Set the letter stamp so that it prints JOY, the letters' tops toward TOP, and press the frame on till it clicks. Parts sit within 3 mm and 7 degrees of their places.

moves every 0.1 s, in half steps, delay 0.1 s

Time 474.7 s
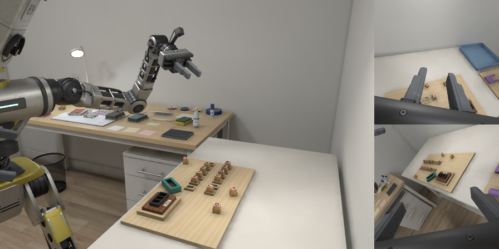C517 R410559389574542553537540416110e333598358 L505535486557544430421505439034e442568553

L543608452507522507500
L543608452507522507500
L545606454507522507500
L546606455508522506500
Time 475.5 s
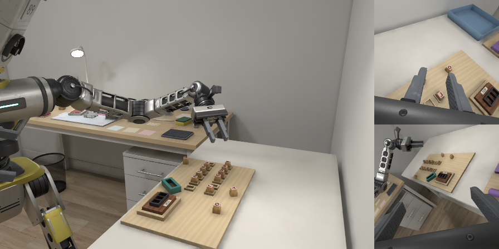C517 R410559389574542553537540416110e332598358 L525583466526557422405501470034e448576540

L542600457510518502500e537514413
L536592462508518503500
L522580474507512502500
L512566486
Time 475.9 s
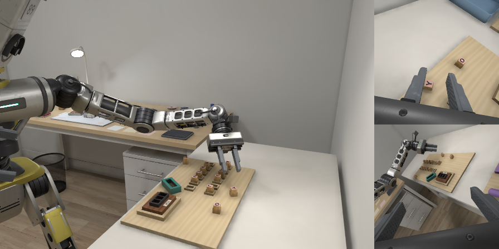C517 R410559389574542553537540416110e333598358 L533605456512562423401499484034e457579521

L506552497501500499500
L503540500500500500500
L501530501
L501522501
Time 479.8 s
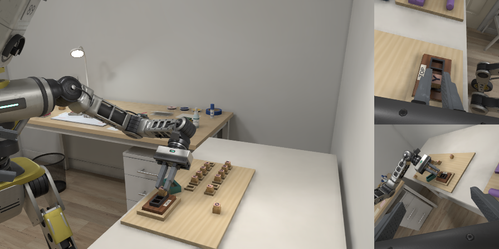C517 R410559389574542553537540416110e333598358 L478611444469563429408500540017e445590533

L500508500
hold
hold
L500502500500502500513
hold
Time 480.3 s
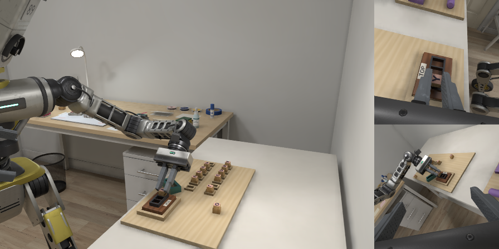C517 R410559389574542553537540416110e333598358 L478612444469563429408500540017e444590532

hold
hold
L500488500500498500504
L500470500
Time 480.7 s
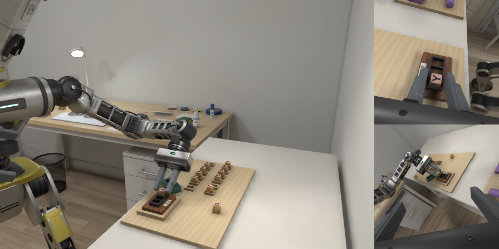C517 R410559389574542553537540416110e333598358 L478612444468563429409500541030e445590532

L520462495501498499500
L557470486507496496500
L592482473512494495500
L615494466512494495500
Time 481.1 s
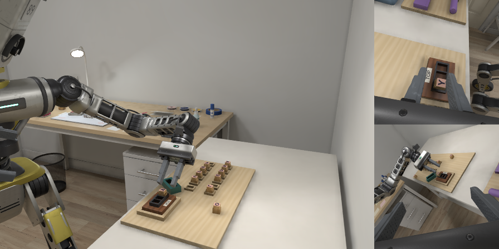C517 R410559389574542553537540416110e333598358 L484605442471565430408500539034e449587529

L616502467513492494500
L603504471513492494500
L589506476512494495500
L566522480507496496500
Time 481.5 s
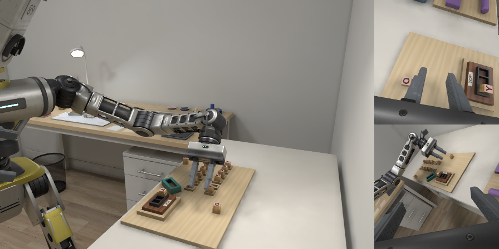C517 R410559389574542553537540416110e333598358 L508605435476572435406500534034e460578508

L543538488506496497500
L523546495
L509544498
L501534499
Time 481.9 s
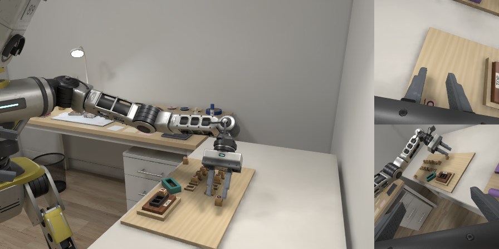C517 R410559389574542553537540416110e333598358 L518612432478575438405499532034e463570494

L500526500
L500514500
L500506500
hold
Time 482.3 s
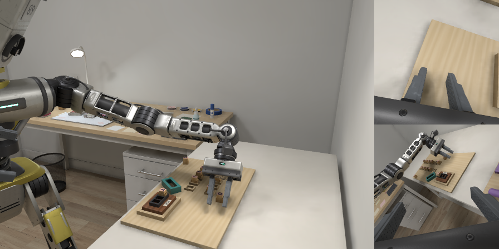C517 R410559389574542553537540416110e333598358 L518617432479575438405500532034e462572493

hold
L500484500
L500466500
L500446503
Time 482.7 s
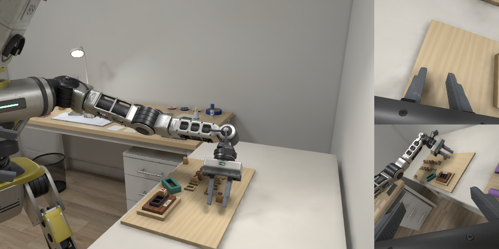C517 R410559389574542553537540416110e333598358 L518616432479575438405500532034e463571493

L504432510
L512434540
L524448570
L525460575
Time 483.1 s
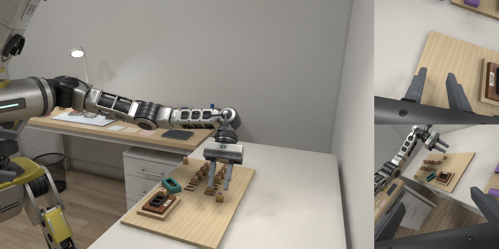C517 R410559389574542553537540416110e333598358 L519603436479576438405500532034e464567498

L518468562
L512478543
L509486527
L505494512
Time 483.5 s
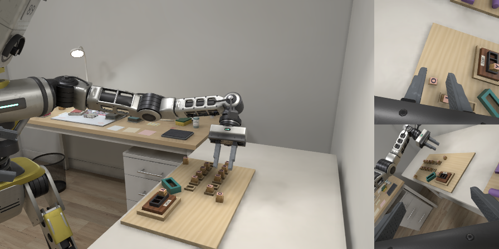C517 R410559389574542553537540416110e333598358 L524596450479575438405500532034e466561502

hold
hold
hold
hold
L497510494497496500500
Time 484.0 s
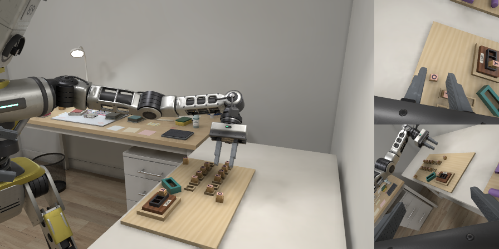C517 R410559389574542553537540416110e333598358 L524595451479575438405500532034e466560502

L493524490496492501500
L489544483493486501500e482562527
L487558477490480501500
L491562484491484502500
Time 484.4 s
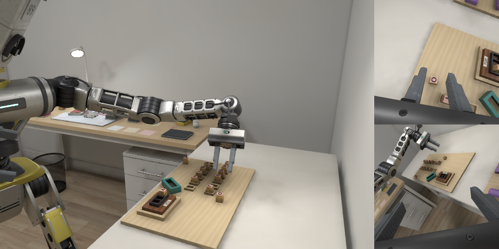C517 R410559389574542553537540416110e333598358 L523600449483573434403500526034e464568506

L496556493
L500546497
L500538500
L500528500
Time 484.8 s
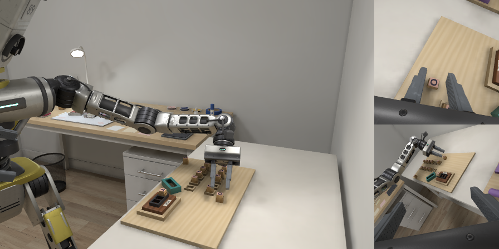C517 R410559389574542553537540416110e333598358 L522613447486571430402500519034e461576508

L500520500
L500512500
hold
hold
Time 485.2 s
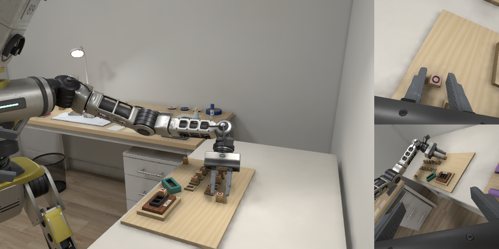C517 R410559389574542553537540416110e333598358 L522617447487571430402500519034e460577507

hold
L500500500500510500500
L499500501500518500466
L500498500500512500500
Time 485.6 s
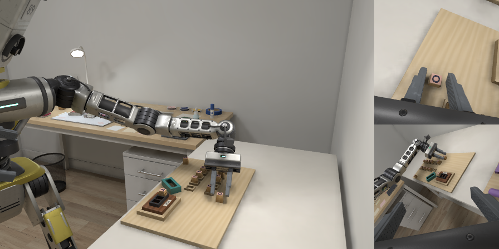C517 R410559389574542553537540416110e333598358 L522617447483570431403500524034e461576505

hold
hold
L500496500
L500480500
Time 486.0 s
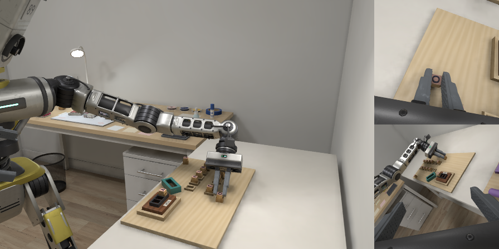C517 R410559389574542553537540416110e333598358 L522617447481571432404500527017e462573502

L499460501
L497434500500496500500
L496420498500488500500
L489444497503474500500
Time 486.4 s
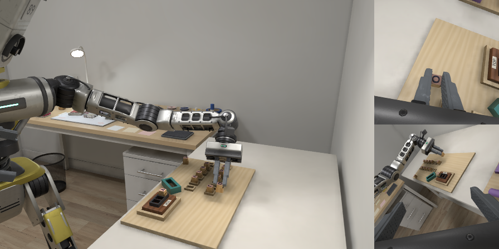C517 R410559389574542553537540416110e333598358 L521606447483571432403500525017e462572505

L482478498503462500500
L478496496503454500500e466544566
L473498495507446502500
L471498492510440502500
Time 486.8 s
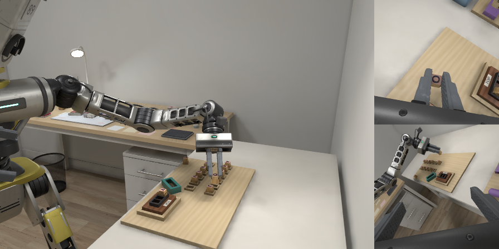C517 R410559389574542553537540416110e333598358 L517601446504573432400500494017e457579519

L468498491513438505500
L469500493514436506500
L471502494512436508500
L471502494512436510500
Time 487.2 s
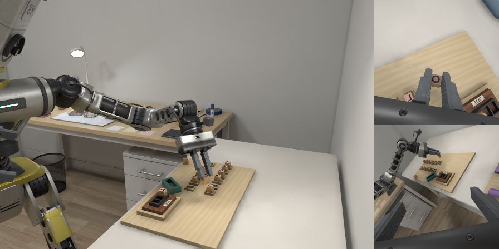C517 R410559389574542553537540416110e333598358 L511601445531580448414501449017e453580528

L471500494509434510500
L470500497508434509500e506520454
L469500499504434507500
L469500499501432504500e509508454
